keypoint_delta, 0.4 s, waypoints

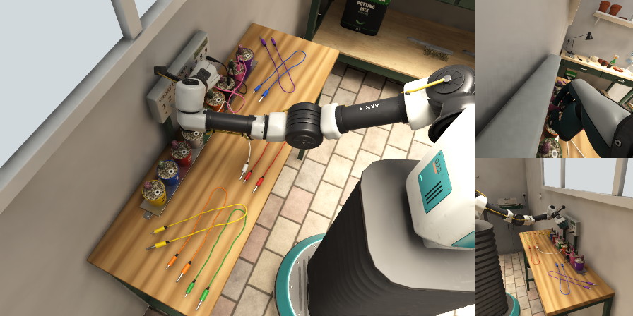R -130 874 799, -22 88 43, 50 -28 82, 0, tips 14 37 105, 19 56 108, 7 45 63, -10 43 56, -22 41 51. Base. Camera 1064, -1 86 51, 100 1 0

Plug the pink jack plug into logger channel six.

R499500502497500496502498503t502507496i501493496m500499501r500499500l500500500 B500500500
